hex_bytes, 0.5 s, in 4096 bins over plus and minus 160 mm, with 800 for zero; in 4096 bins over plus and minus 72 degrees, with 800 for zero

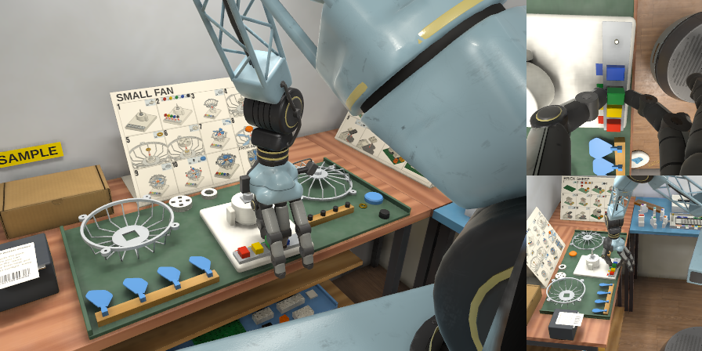R 22 503 693, 0 100 1, 43 1 -90, 19, tips 0 -20 176, 30 100 173, 0 22 178, -30 100 173. Camera 566, 1 46 89, 100 -1 0

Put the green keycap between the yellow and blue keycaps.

7FF7FA840800800800F97800800800800800800800800800800800800
